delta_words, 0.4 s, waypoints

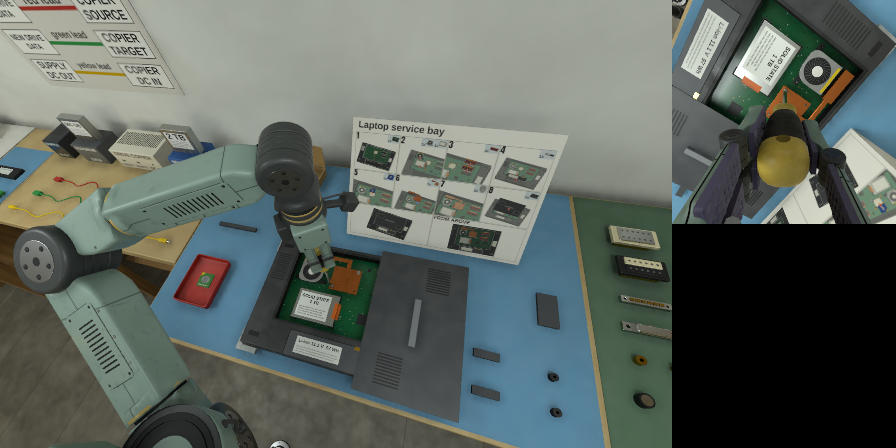R -93 501 265, 0 100 0, -32 0 95, 31. Base. Camera 1562, -10 83 55, 99 12 0

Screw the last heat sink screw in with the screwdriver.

R right 3 ccw 54 close 30
